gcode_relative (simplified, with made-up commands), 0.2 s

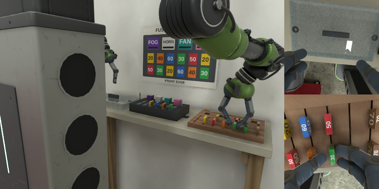R 385 -292 893, 0 0 -100, -4 -100 0, 15, tips 0 -16 145, 12 15 147, -12 15 147. L 405 312 986, 4 1 -100, -1 -100 -1, 80, tips 0 50 145, 12 -48 147, -12 -48 147. Base. Camera -296 -344 1118, 83 52 -22, 54 -84 1

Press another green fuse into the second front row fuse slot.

T2 G91 G1 X0.0 Y0.0 Z0.0 A0.0 B0.0 C0.0 S80.6
